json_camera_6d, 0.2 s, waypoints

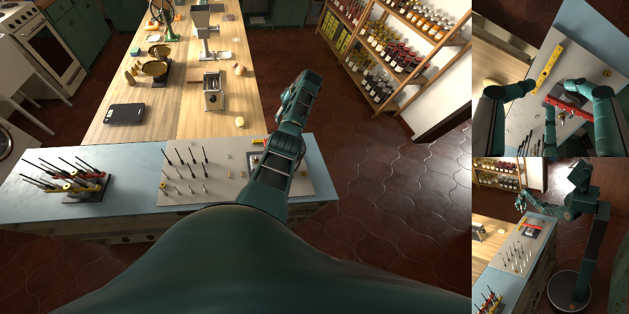R 229 -178 796, 0 53 85, 8 85 -53, 55, tips 0 -36 152, 30 18 152, -32 18 152. Base. Camera 775, 0 -53 -85
{"arm": {"position": [0.229, -0.178, 0.796], "rotation": [0.997, -0.063, 0.041, 0.075, 0.845, -0.529], "gripper": 0.055, "thumb": [0.000, -0.036, 0.152], "index": [0.030, 0.018, 0.152], "middle": [-0.032, 0.018, 0.152]}, "base": [0.000, 0.000, 0.000]}

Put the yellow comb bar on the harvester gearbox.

{"arm": {"position": [0.228, -0.177, 0.797], "rotation": [0.997, -0.063, 0.041, 0.075, 0.845, -0.530], "gripper": 0.056, "thumb": [0.000, -0.036, 0.152], "index": [0.030, 0.018, 0.152], "middle": [-0.032, 0.018, 0.152]}, "base": [0.000, 0.000, 0.001]}
